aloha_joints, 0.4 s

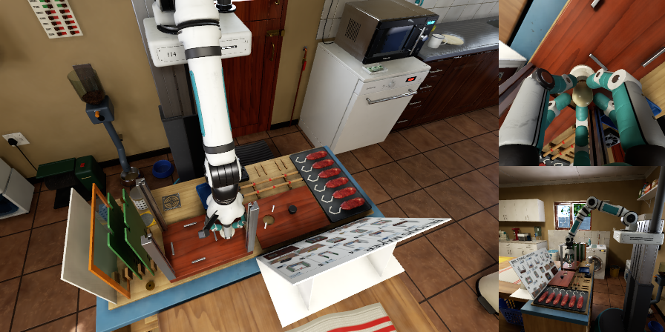R joints 2 61 90 1 29 -171, 615 -20 101, -1 0 -100, -98 21 1, 33, tips 0 -24 147, 23 -8 146, 15 20 146, -15 20 146, -23 -7 146. Torso joints 987. Base. Camera 940 -98 757, -60 25 -76, 35 94 4
[0.040, 1.067, 1.579, 0.009, 0.500, -2.979, 0.21, 0.000, -0.024, 0.147, 0.023, -0.008, 0.146, 0.015, 0.020, 0.146, -0.015, 0.020, 0.146, -0.023, -0.007, 0.146, 0.987, 0.000, 0.000, 0.000]

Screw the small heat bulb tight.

[0.038, 1.067, 1.578, 0.000, 0.499, -2.966, 0.16, 0.000, -0.018, 0.146, 0.019, -0.006, 0.146, 0.012, 0.017, 0.146, -0.012, 0.017, 0.146, -0.019, -0.006, 0.146, 0.987, 0.000, 0.000, 0.000]
